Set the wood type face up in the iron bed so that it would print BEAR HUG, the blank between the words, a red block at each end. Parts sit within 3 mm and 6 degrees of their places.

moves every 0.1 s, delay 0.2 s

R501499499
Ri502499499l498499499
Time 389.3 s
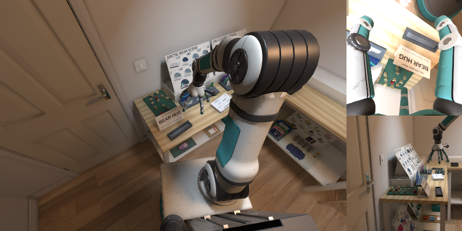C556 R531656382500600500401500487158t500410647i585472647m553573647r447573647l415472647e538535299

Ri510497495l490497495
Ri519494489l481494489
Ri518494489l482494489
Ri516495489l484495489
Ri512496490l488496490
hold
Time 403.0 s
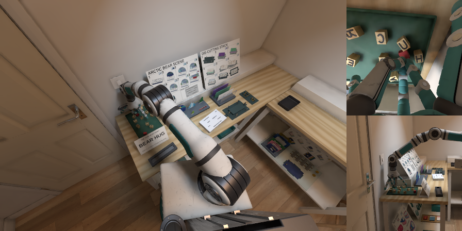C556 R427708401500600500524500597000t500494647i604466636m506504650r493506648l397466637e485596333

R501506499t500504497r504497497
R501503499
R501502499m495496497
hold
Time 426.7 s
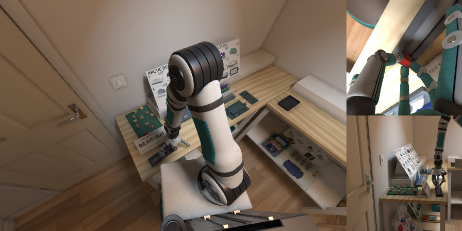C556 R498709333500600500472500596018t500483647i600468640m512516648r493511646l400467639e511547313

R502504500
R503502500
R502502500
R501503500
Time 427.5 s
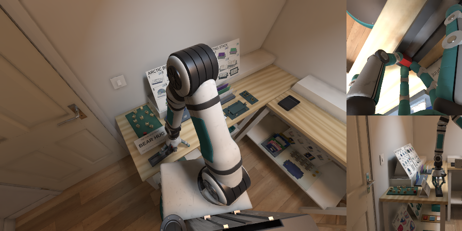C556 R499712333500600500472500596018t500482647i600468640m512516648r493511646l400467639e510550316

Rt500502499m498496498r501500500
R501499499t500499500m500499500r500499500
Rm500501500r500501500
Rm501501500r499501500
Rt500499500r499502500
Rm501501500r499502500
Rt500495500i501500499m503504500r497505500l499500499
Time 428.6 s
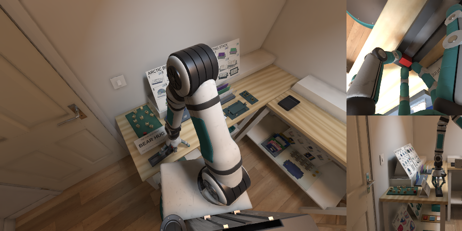C556 R499712333500600500472500596029t500477648i601468639m514520648r490516646l399467638e510550316

Rm500499500l496499496
Ri504499497r499501500
R501498500l498499498
R501496500
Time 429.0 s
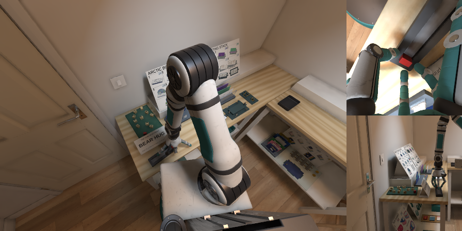C556 R499712333500600500472500596041t500471647i611464631m517524647r484522647l389464631e510550316

R501492499
R501490498
R501488499
R498481503500504500500
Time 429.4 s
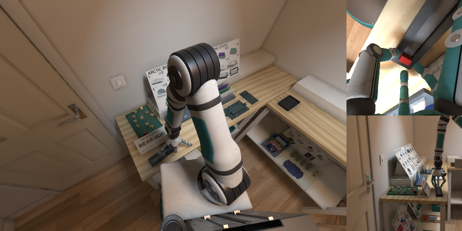C556 R499711333500600500472500596041t500471647i612464630m517523647r483523647l387463629e511549314

R493470509500511500500
R486460517500519500500
R480454524500525500500
R473455532500531500500
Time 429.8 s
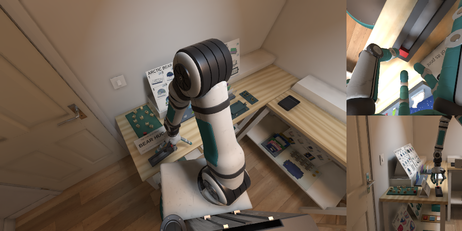C556 R497702335500600500479500598041t500471647i612464630m517523647r483523647l387463629e515543308

R468461538500536500500
R464470543500540500500
R461480547500543500500
R460491547500544500500
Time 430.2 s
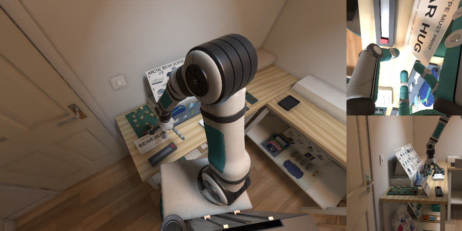C556 R486684349500600500523500597041t500471647i612464630m517523647r483523647l387463629e519538300

R460500546500544500500
R463509543500542501500
R467517537501538501500
R473525526501533501500
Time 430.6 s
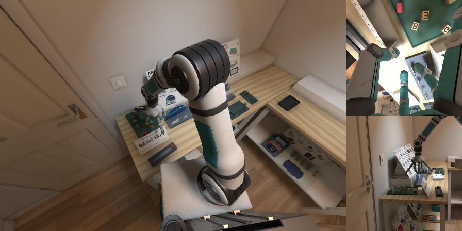C556 R469679369501600499577500564041t500471647i612464630m517523647r483523647l387463629e511545309

R480532515501526500500
R489538502501518500500
R499541490501510501500
R505538482
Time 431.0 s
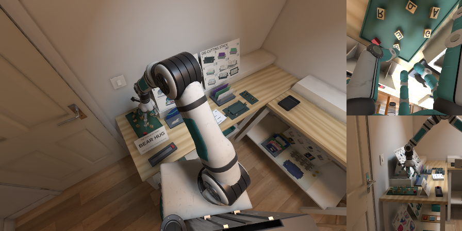C556 R456690381501600499598499520041t500471647i612464630m517523647r483523647l387463629e502559320

R509532480501499501500
R508521484501497500500
R505509491
hold
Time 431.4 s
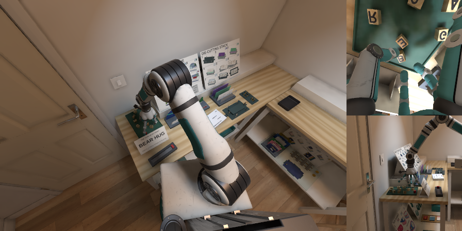C556 R457706375500600500599500511041t500471647i612464630m517523647r483523647l387463629e497565324

hold
hold
R501506500t500504500m497497500r503497500
R501512499t500507500m495494500r505494500
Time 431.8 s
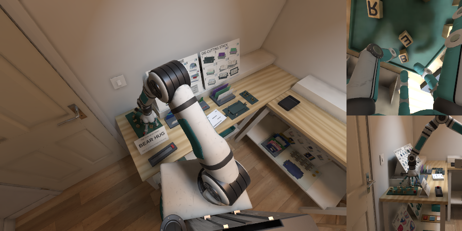C556 R458708373500600500599500513041t500471647i612464630m517523647r483523647l387463629e497565324

R501512499t500510500m493491500r506491500
R501507499500500501500t500506500m496495500r503495500
R501503499t500506499m496495499r504495499
Rt500502499m498498499r502498499
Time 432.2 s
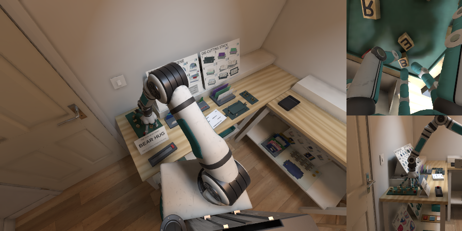C556 R458713373500600500599500513026t500479647i612464630m512517647r488517647l387463629e496568325

Rt500504498i499500501m498497498r503496498l504502504
Ri497501503l506502505
Rt500505498i496501504m498497498r503495497l506502505
Rt500504498i496501504m498498499l506502505
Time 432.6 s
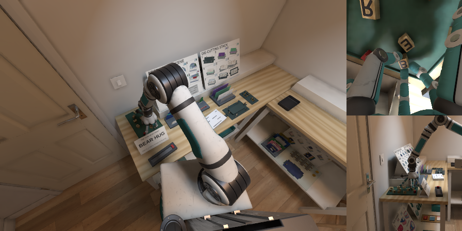C556 R458714373500600500599500513022t500481647i611464631m510514647r489516647l389464630e496569326

Rl506502505
Ri498501502l506502504
R501494499
R501488499
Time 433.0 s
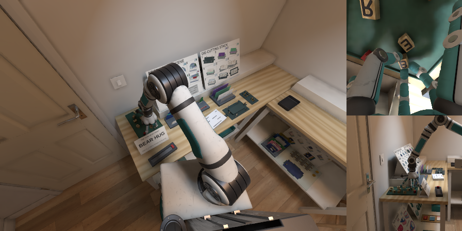C556 R458714373500600500599500513021t500481646i606465635m510514646r489516647l396466637e496569326

R501482499m498499499l501500501
R500478501500499500500
R496468510500497500500
R492461518500494500500
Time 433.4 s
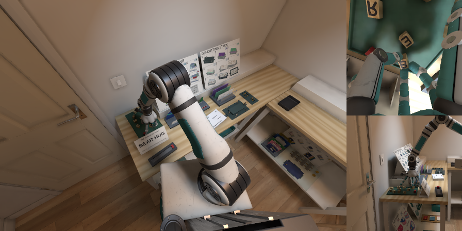C556 R458708373500600500599500513021t500481646i606466636m510514646r489516647l399467639e497566324

R492457518500487500500
R495457513500480500500
R504460501500473500500
R512466489500466500500
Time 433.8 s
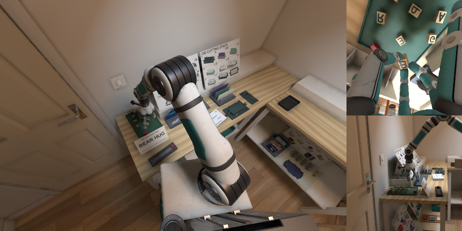C556 R455692380500600500596500527021t500481646i606466636m510514646r489516647l400467639e500560321

R520473476500459500500
R527480467500455500500
R532488459500452500500
R535496454500451499500
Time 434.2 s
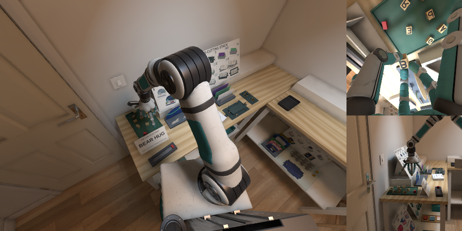C556 R460679374499600500568500573021t500481646i606466636m510514646r489516647l400467639e506551314

R536506451499450499500
R537514451499450500500
R536524453500451500500
R533531456500452500500
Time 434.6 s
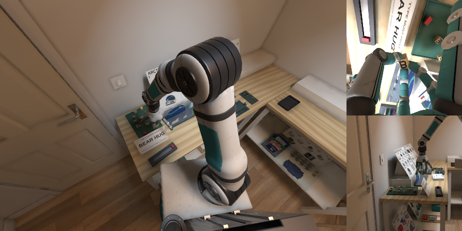C556 R474679355500600500502500600021t500481646i606466636m510514646r489516647l400467639e515540302

R529537460499455499500
R526539465500459499500
R521539472500465500500
R516535479500473500500
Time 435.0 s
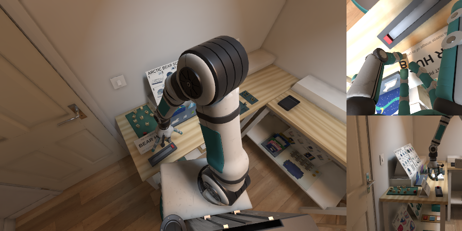C556 R488693337500600500438500579021t500481646i606466636m510514646r489516647l400467639e516539300

R509526489500485500500m498500499r503494497
R504517495
R501508499
hold
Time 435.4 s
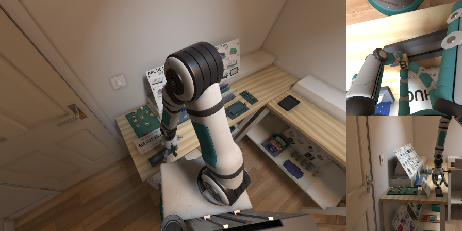C556 R493707329500600500416500554021t500481646i606466636m510514646r488515647l400467639e510545308

hold
hold
R503501501
R505503502
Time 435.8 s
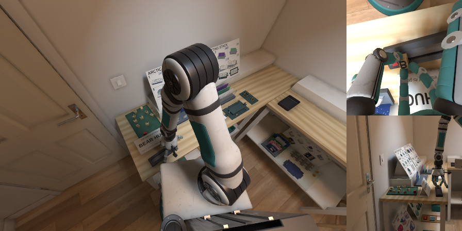C556 R493708329500600500416500555021t500481646i606466636m510514646r488515647l400467639e508547310

R504505501
R502505500m499500500
R502504500
R503502500
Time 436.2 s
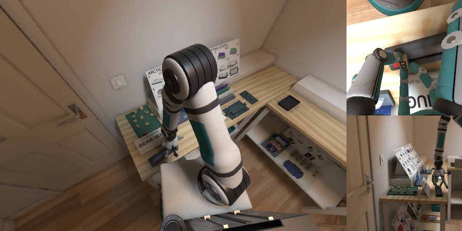C556 R494710330500600500416500555021t500481646i606466636m510514646r488515647l400467639e508548312

R503502500
R502503500
hold
hold
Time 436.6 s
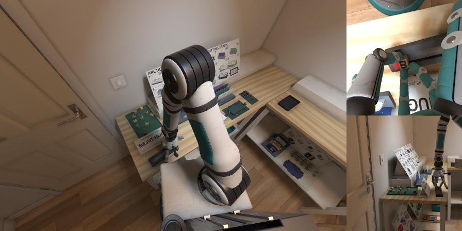C556 R495712330500600500416500555021t500481646i606466636m510515646r489515647l400467639e507549313

hold
Rt500502499m499500500r502497499
Rt500501500m500499500r500499500
Rt500499500m500501500r500501500
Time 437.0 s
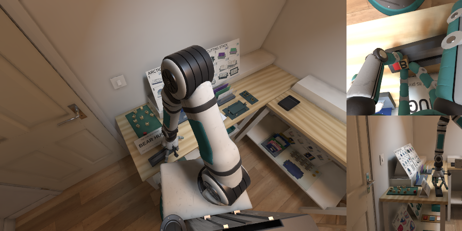C556 R495712330500600500416500555021t500481646i606466636m510515646r489515647l400467639e507550314

Rt500499500m501501500r499500500
Rt500499500r499501500
Rt500498500m501502500
Rt500495500m503505500r497504499l499500499
Rt500492500i504499497m505507500r495506499l494498495
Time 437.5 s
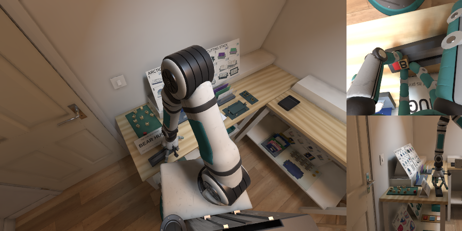C556 R495712330500600500416500555024t500480647i606466636m511515647r488517647l400467639e507550314

Ri505498495r496506499l491497493
Rl490497493
Rm502502500l493498495
Ri505498495l495499496
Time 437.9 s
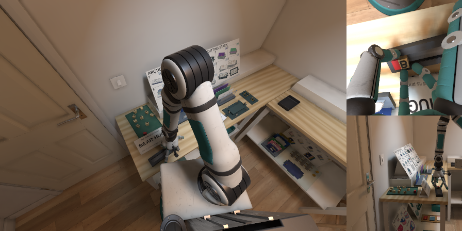C556 R495712330500600500416500555037t500473647i607466634m515521646r484522646l396466636e507550314

R501498499
hold
R501496499i505498495
R501493499
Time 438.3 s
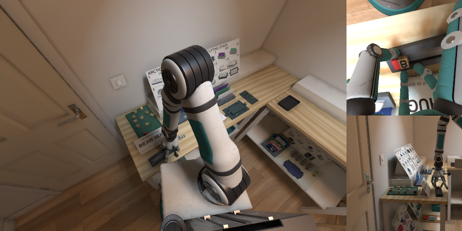C556 R495712330500600500416500555041t500472647i608465634m516523646r483523646l387464630e507550313

R501490499
R501488499
R499480504500494500500i502500498
R496469511500484500500
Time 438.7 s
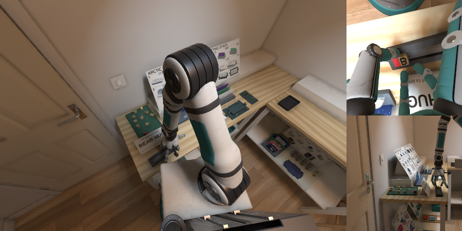C556 R494709330500600500416500555041t500472647i608464633m517523646r483523646l387464630e509548311

R491460521500473500500
R486455529500464500500i503499498
R481456538500458500500
R476462545500454500500i504498496
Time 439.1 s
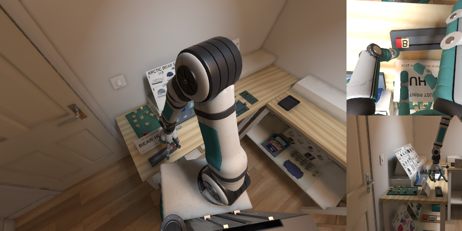C556 R491695337500600500404500528042t500471647i606466635m517523646r483523646l387464630e515541304

R472474550500453500500i505498496
R468487553500455500500
R465501553500459500500
R463512550500463500500
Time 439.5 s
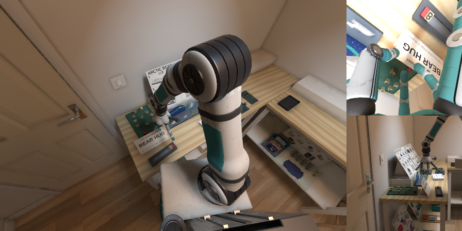C556 R480681357500600500407500462042t500471647i612464630m517523646r483524646l387464630e518539302

R462521543501471500500
R462530535501481501500
R464537523501494501500
R468541510501506501500
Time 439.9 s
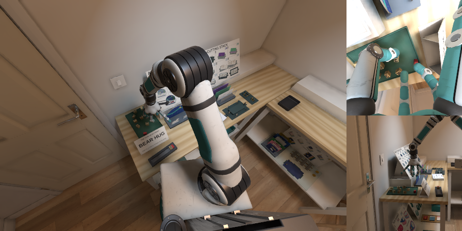C556 R464687377501600499436500423042t500471647i612463630m517523646r483524646l387464630e508551316

R474539498501515501500
R482533489501521501500
R490522487501518501500
R496509492501509501500
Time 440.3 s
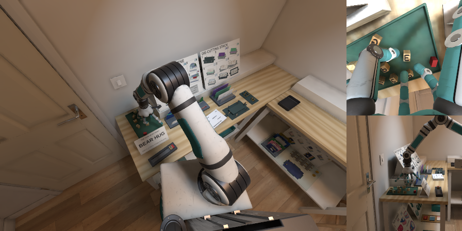C556 R451704381500600499428500430042t500471647i612463630m517523646r483524646l387464630e497567325

hold
hold
R501499499500500500500
hold
hold
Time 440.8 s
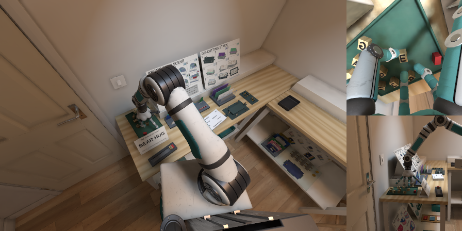C556 R449708378500600500420500440042t500471647i612463630m517523646r483524646l387464630e494570325

R502506499t500504500m498497500r502498500
R502512499t500507500m496495500r504495500
R501512500t500510500m494492500r505492500
R500507500t500505500m494492500r506491500
R501503499t500505500m497496500r503496500
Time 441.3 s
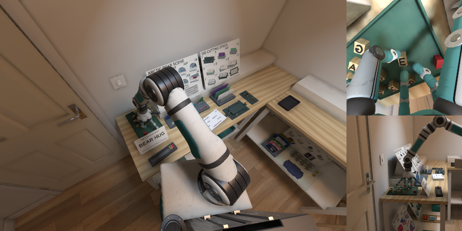C556 R449712378500600500420500440034t500476647i612463630m515520647r485521646l387464630e493572326

Rt500504500m497496500r503496500
Rt500504498m499499499r501499499
Rt500504497i498501502m499498498r501497498l503501503
Rt500506497i496501503m498497498r503495497l505501504
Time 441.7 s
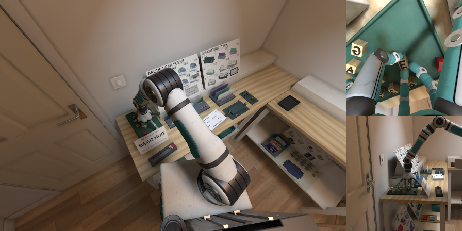C556 R449713378500600500420500440022t500481648i612463630m510514647r489516647l387464630e492574327

Ri495502504r503494497l505501505
R501499499t500505499i496501503l504501503
R501498499t500504499m499499500r503494498l503501503
R501494499l502501501
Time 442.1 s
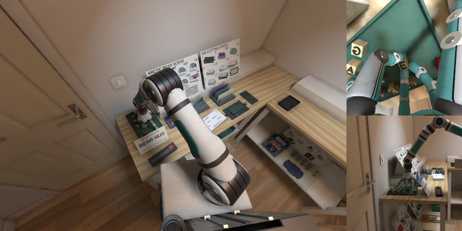C556 R449714378500600500420500440020t500483646i605466636m510513646r488517647l392465633e492574327

R501489499i504499497
R501482499m498500500
R501476500500499500500l503501502
R499466505500497500500
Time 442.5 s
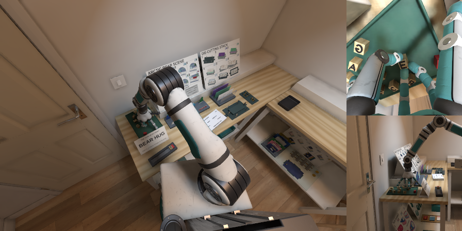C556 R449711378500600500420500440020t500482647i603466638m510513646r488517648l395466636e493572326

R499458507500496500500
R504454502500498500500
R511456492500502500500
R520461479500508500500
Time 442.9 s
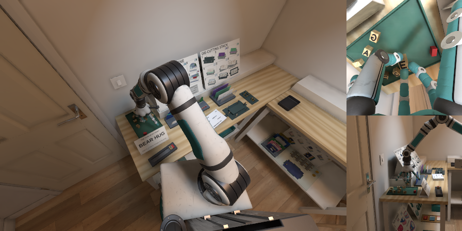C556 R449696380500600500423500437020t500482647i606466636m509513647r488517648l398467638e496565323

R527468468500514500500
R533477457499520500500r503494497
R537486451499526499500t500505497l501500501
R539497448499531499500i499500500l502500501
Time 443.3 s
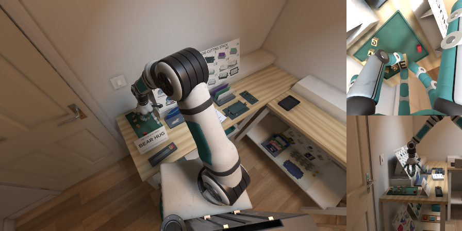C556 R458681370499600501414500449020t500482647i606466636m509513647r488517648l398467638e505551313

R539506447500534500500
R537518449500536500500
R535527453499536500500
R532537457499535500500
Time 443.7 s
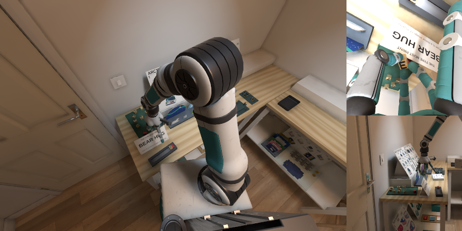C556 R474681348499600501400499493020t500483647i602467638m509513647r488517648l400467639e514539300

R529542462499532499500
R524542470499527499500
R517537478500521500500
R510528488500512500500
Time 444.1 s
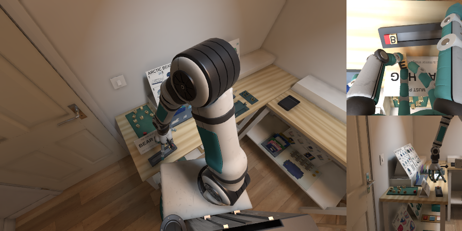C556 R486697331500600500409500542020t500483646i600467639m509513647r488517648l400467639e513540300

R504518495t500504498r504494496
R501508499
hold
hold
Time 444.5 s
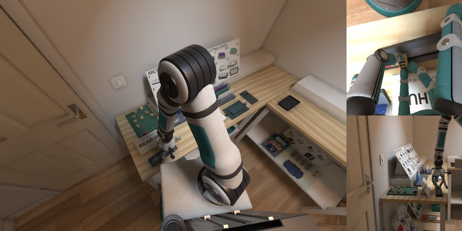C556 R490708327500600500416501555020t500483647i600467639m509513647r488517647l400467639e506546308

R503501500500498501500
R503503500500497501500
R503504500
R502505500
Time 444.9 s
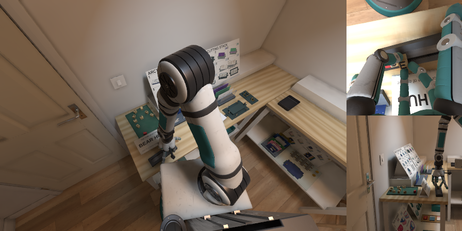C556 R490709327500600500415500553020t500483647i600467639m509513647r488517647l400467639e506547309

R502504501
R503502501
R503502500
R502503499
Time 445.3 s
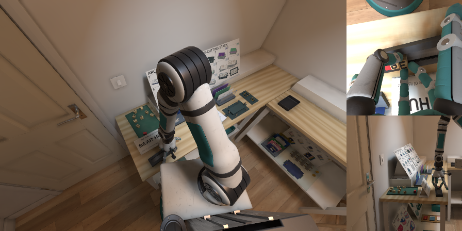C556 R490711327500600500415500553020t500483647i600467639m509513647r488517647l400467639e505549310

hold
Rt500504499i506498496m499500500l499500500
hold
hold
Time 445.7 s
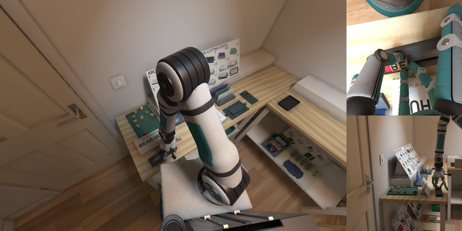C556 R491712327500600500415500552020t500483647i600467639m509513647r488517647l400467639e505550311

Rt500502499i501500500r502497499
Rt500500499i496501503m500500499r500500501l501500500
Rm500501500r500501500
R501499500t500499500m501501500r500501500
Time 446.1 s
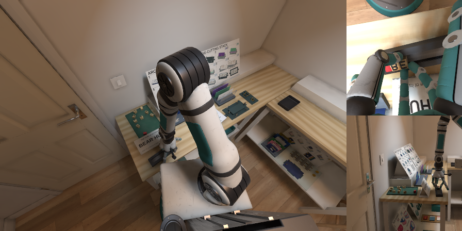C556 R491712327500600500415500552021t500482647i606465636m509514647r488517647l399467639e505550311

Rt500499500r499501499
Rt500498500m501502500
Rt500495500i503499498m503504500r497503499l499500499
Rt500492500i506498496m506508500r495506500l493498495
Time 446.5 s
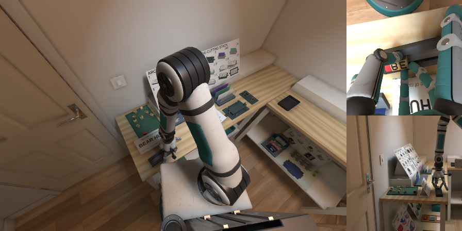C556 R491712327500600500415500552024t500481647i599467640m510514647r487518647l400467639e505550311

Rt500492500i505499496m507508500r495506500l491498494
Ri509498493m505506500r497504500l492498494
Ri507498494r499501500l493498495
Ri507498494
